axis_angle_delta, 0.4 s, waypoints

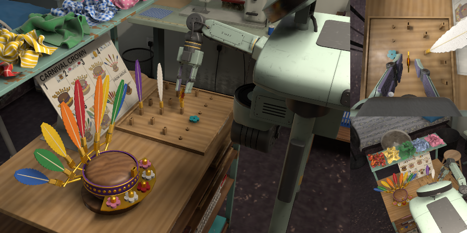R 583 -321 121, 1 47 -88, 100 -1 0, 30. Base. Camera 54 896 874, 35 -76 -56, -91 -42 1

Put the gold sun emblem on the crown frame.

position: 0.0 0.0 0.0; gripper: 0.0
